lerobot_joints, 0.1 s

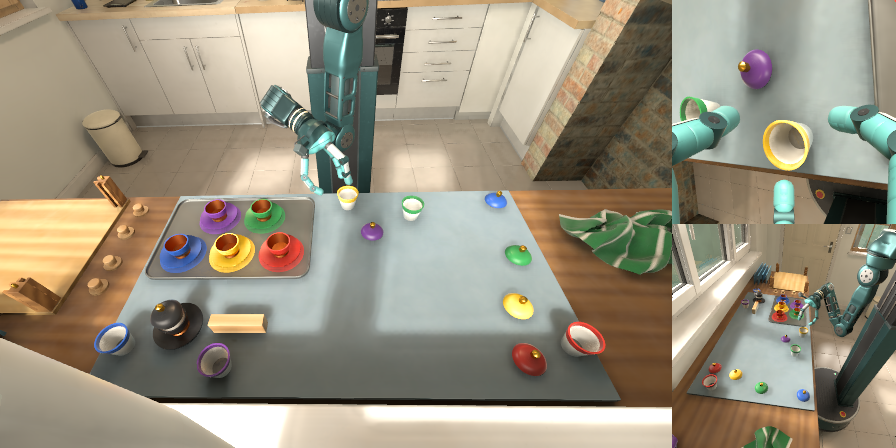R joints 48 -1 141 84 -107 138, 352 -24 119, 36 42 -83, -55 -63 -55, 79, tips 0 -48 153, 41 24 152, -41 24 152. Torso joints 621. Base. Camera 947 -1 628, -66 -3 -75, -1 100 -4
{"j1.pos": 47.8, "j2.pos": -1.4, "j3.pos": 141.4, "j4.pos": 84.4, "j5.pos": -106.7, "j6.pos": 138.2, "grip.pos": 53, "thumb_x.pos": 0.0, "thumb_y.pos": -47.9, "thumb_z.pos": 152.6, "index_x.pos": 41.4, "index_y.pos": 23.9, "index_z.pos": 152.0, "middle_x.pos": -41.4, "middle_y.pos": 23.9, "middle_z.pos": 152.1, "t1.pos": 621.2, "forward.pos": 0.0, "left.pos": 0.0, "turn_left.pos": 0.0}

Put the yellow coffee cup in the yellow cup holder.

{"j1.pos": 42.6, "j2.pos": -0.8, "j3.pos": 139.7, "j4.pos": 86.8, "j5.pos": -108.5, "j6.pos": 137.3, "grip.pos": 54, "thumb_x.pos": 0.0, "thumb_y.pos": -47.4, "thumb_z.pos": 152.6, "index_x.pos": 41.5, "index_y.pos": 24.4, "index_z.pos": 152.1, "middle_x.pos": -41.5, "middle_y.pos": 24.4, "middle_z.pos": 152.1, "t1.pos": 621.2, "forward.pos": 0.0, "left.pos": 0.0, "turn_left.pos": 0.0}
